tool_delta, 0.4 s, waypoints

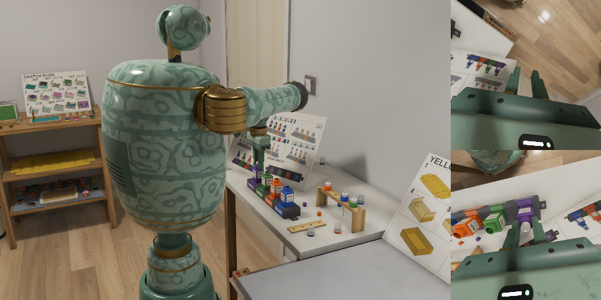R 112 590 1501, 0 100 -2, -40 2 92, 25. L -75 514 1732, 1 100 -1, -70 1 72, 24. Base. Camera 691, -1 33 94, 100 3 0

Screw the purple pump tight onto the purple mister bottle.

R500499500500500500515 L500500500 B500500500
